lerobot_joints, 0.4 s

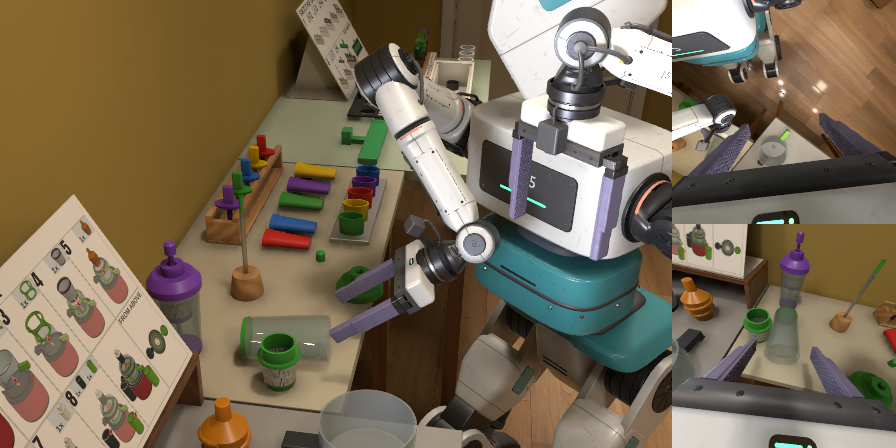R joints 127 -9 -125 114 -94 91 -26, 445 -103 853, 62 -54 -56, -65 -76 1, 100. L joints 161 40 -116 100 144 -106 55, 314 202 1108, 0 0 -100, 0 100 0, 128. Torso joints 214. Base. Camera 1132 820 1663, -52 -70 -49, -80 60 -1
{"right_j1.pos": 126.9, "right_j2.pos": -8.9, "right_j3.pos": -124.7, "right_j4.pos": 114.3, "right_j5.pos": -94.1, "right_j6.pos": 91.1, "right_j7.pos": -26.5, "right_grip.pos": 78, "left_j1.pos": 160.6, "left_j2.pos": 40.2, "left_j3.pos": -116.0, "left_j4.pos": 99.9, "left_j5.pos": 144.0, "left_j6.pos": -105.7, "left_j7.pos": 54.9, "left_grip.pos": 100, "t1.pos": 214.0, "forward.pos": 0.0, "left.pos": 0.0, "turn_left.pos": 0.0}

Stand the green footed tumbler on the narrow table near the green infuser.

{"right_j1.pos": 125.5, "right_j2.pos": -10.3, "right_j3.pos": -125.8, "right_j4.pos": 114.1, "right_j5.pos": -95.2, "right_j6.pos": 90.9, "right_j7.pos": -24.4, "right_grip.pos": 78, "left_j1.pos": 160.6, "left_j2.pos": 40.2, "left_j3.pos": -116.0, "left_j4.pos": 100.0, "left_j5.pos": 144.0, "left_j6.pos": -105.7, "left_j7.pos": 55.0, "left_grip.pos": 100, "t1.pos": 214.1, "forward.pos": -0.2, "left.pos": 0.0, "turn_left.pos": 0.0}
